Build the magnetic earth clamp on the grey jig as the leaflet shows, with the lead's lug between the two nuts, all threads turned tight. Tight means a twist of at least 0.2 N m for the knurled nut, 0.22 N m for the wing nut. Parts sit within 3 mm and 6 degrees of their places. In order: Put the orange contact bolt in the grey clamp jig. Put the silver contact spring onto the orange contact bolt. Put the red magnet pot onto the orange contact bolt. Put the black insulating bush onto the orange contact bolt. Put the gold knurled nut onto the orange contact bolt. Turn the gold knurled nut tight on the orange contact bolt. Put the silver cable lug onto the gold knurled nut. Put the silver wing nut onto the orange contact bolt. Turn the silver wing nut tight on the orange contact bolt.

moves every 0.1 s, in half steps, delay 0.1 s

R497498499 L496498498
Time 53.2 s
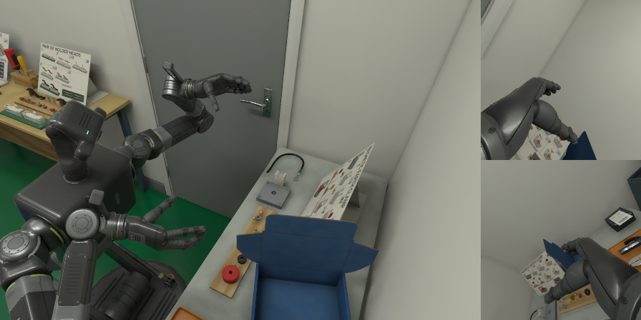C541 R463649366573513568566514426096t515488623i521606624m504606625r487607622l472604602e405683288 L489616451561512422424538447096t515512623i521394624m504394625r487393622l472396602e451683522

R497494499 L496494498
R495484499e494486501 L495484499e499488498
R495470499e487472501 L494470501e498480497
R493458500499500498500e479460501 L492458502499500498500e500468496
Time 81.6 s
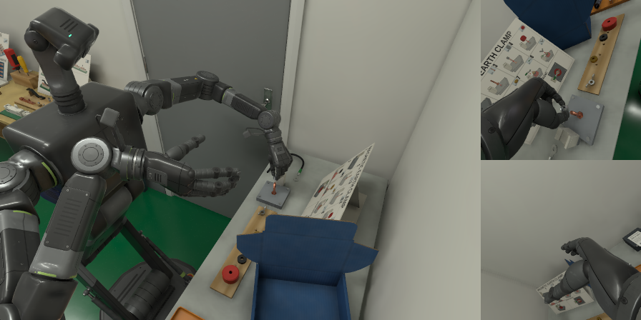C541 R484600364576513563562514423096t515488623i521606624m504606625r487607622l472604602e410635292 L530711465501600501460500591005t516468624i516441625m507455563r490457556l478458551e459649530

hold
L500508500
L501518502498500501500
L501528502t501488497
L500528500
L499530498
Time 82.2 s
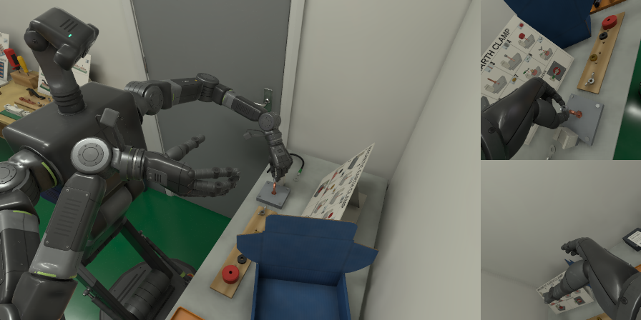C541 R484600364576513563562514423096t515488623i521606624m504606625r487607622l472604602e410635292 L530714465500600500460500591005t516468624i516441625m507455563r490457556l478458551e459651529

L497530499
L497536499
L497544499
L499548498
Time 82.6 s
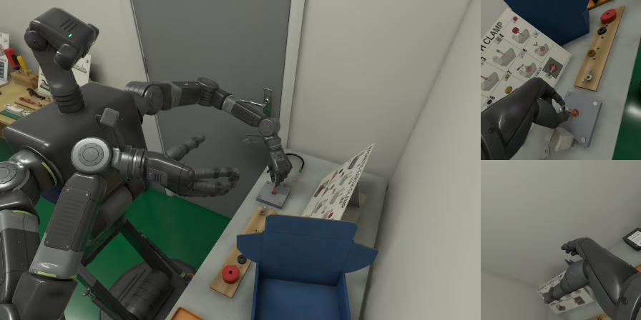C541 R484600364576513563562514423096t515488623i521606624m504606625r487607622l472604602e410635292 L530721465500600500460500591005t516468624i516441625m507455563r490457556l478458551e459655528

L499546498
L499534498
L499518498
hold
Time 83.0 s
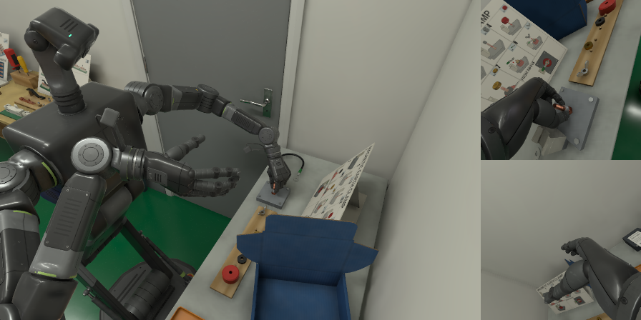C541 R484601364576514563562514423096t515488623i521606624m504606625r487607622l472604602e410635292 L530730465500600500460500591005t516468624i516441625m507455563r490457556l478458551e458661525

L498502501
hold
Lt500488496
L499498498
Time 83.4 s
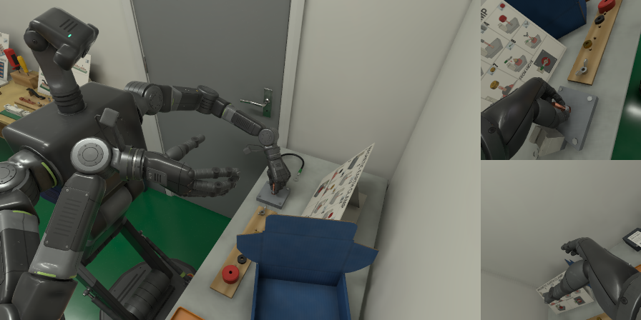C541 R484600364576513563562514423096t515488623i521606624m504606625r487607622l472604602e410635292 L530731465500600500460500591005t516468625i516441625m507455562r490457556l478458551e458662524

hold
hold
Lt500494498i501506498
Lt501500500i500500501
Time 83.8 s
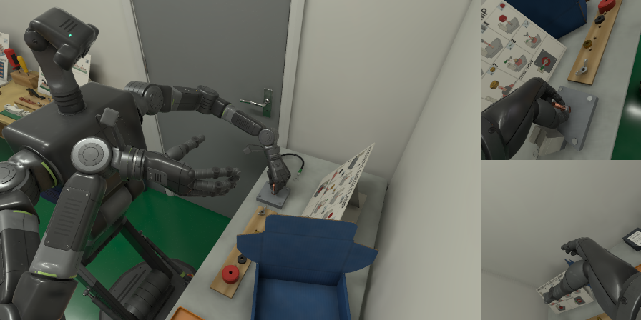C541 R484600364576513563562514423096t515488623i521606624m504606625r487607622l472604602e410635293 L530731465500600500460500591005t516468624i516441625m507455562r490457556l478458551e458662524

Lt500501500i500499500
Lt500501500i500499499
Lt500502500i500498499
Lt500503500i500497500
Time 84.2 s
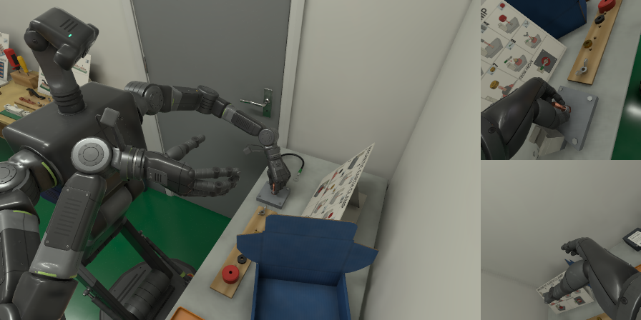C541 R484600364576513563562514423096t515488623i521606624m504606625r487607622l472604602e410635293 L530731465500600500460500591007t517470624i516440626m507455562r490457556l478458551e458662524

Lt499507500i499492500m500501504r500500503l500501503
Lt499505500r500501504
Lm500501508r500503504l501502506
Lt499500500m499500505r500502505l500501503
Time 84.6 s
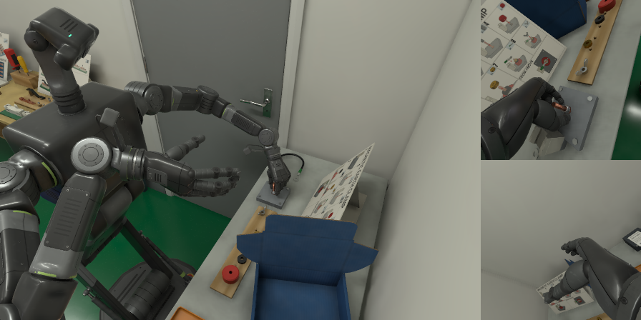C541 R484600364576513563562514423096t515488623i521606624m504606625r487607622l472604602e410635292 L530731465500600500460500591016t516476624i515433625m507456566r490458559l478459553e458662524

L499492498m499499504r500501505l500500503
L499484498m500500502r500499503l500500502
L499468498m500500502r500500502
L497450499m500500502r500500502l501500501
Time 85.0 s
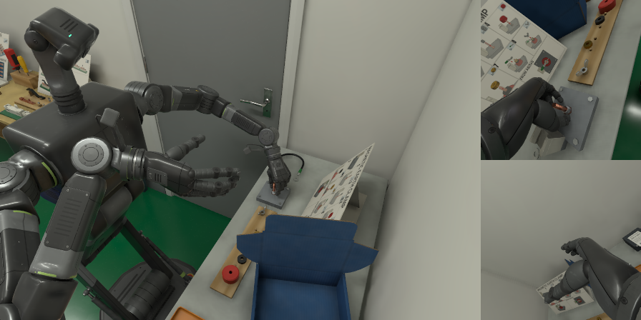C541 R484601364576513563562514423096t515488623i521606624m504606625r487607622l472604602e410635292 L530730465500600500460500591017t515476624i515431625m506456571r490460564l478460557e458661525

L496434493497498499500t500506500i500494500m500500502l501500501
L492426482491494496500t500511500i500489500
L485426458480490493500t500516500i500485500m500500501l500501501
L476436435471484489500t500514500i500487500
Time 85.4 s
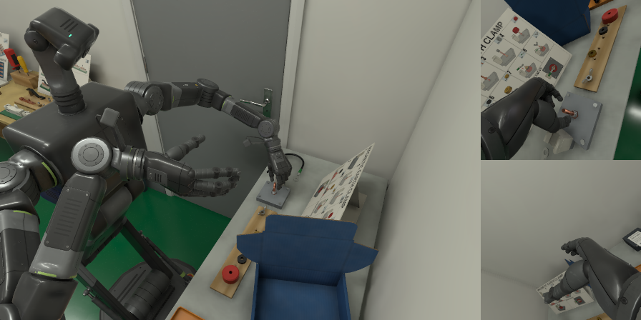C541 R484600364576513563562514423096t515488623i521606624m504606625r487607622l472604602e410635292 L530719464501600497458503591025t515481625i515425625m506456573r490460566l479460559e458654528

L472448417461480488500e481482518
L467458408455476491500e481500511
L465464405455476499500
L465470405455478506500
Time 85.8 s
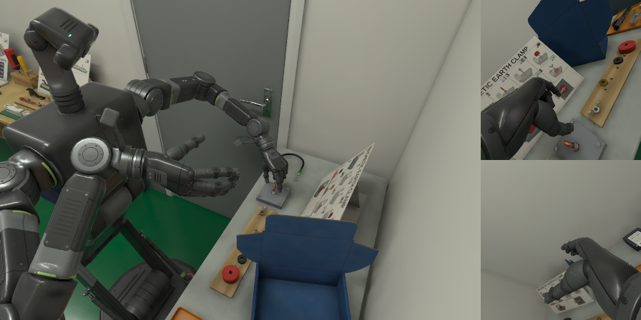C541 R484600364576513563562514423096t515488623i521606624m504606625r487607622l472604602e410635292 L525708448510596474448527581045t515494625i515412625m506456574r490460566l478461559e454650532

L463476406458482515500
L460484408464484526500
L454488411472484535500
L451494413480484542500
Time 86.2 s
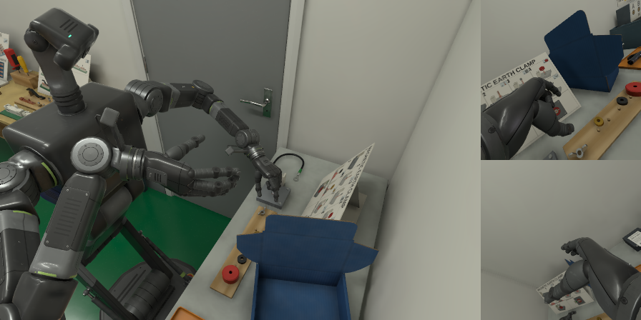C541 R484600364576513563562514423096t515488623i521606624m504606625r487607622l472604602e410635293 L518703429507586450435542563046t515495624i515412625m506456574r490460566l478461559e452660529

L447500418490484543500
L443504420500482544500
L440506422511480538500
L438510425519480533500
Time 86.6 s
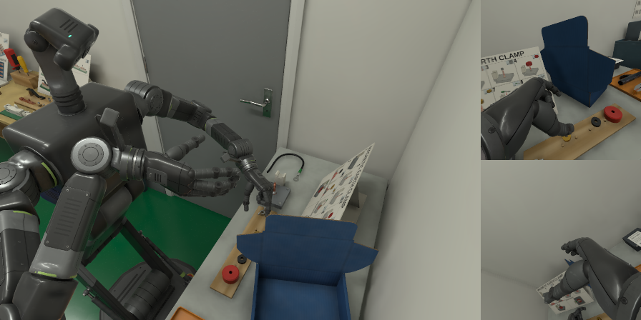C541 R484600364576513563562514423096t515488623i521606624m504606625r487607622l472604602e410635293 L508703412489581443419526552046t515495624i515412625m506456574r490460566l478461559e450678517

L436514431524478525500
L436518435529476518500
L435522441535474508500
L433524442541474499500
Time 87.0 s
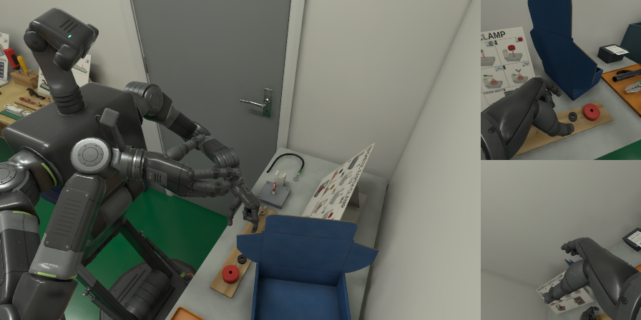C541 R484600364576513563562514423096t515488623i521606624m504606625r487607622l472604602e410635293 L495706399481586453409503541046t515495624i515412625m506456574r490460566l478461559e449692499

L433528445544474493500
L436528447547474486500
L443532450546476484500
L454534453543478486500
